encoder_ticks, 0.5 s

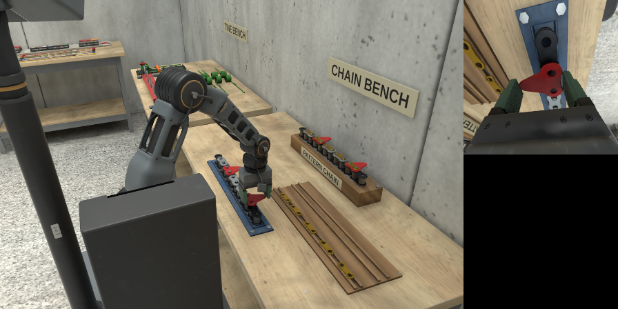R joints 70 23 117 0 40 -67, 196 -375 76, 0 0 -100, 6 100 0, 72. Torso joints 539. Base. Camera -707 47 770, 82 -31 -47, -38 -93 -4
2844,2306,3381,2048,2506,1288,72,539,0,0,2048

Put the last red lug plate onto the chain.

2844,2330,3384,2047,2479,1288,62,539,0,0,2048
